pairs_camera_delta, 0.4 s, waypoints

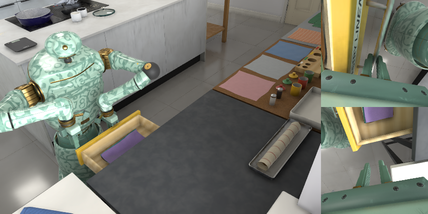R -388 166 1272, 6 80 59, 73 37 -58, 22. L -278 134 1599, 7 80 59, -73 -36 58, 12. Base. Camera 1734, -6 -80 -60

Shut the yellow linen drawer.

R: position x=+0 y=+0 z=+0 | L: position x=+9 y=+5 z=-6 rotation rx=-1.9 ry=+0.8 rz=-1.7 grip=-11 | base forward=+0 left=+0 turn_left=+0.0
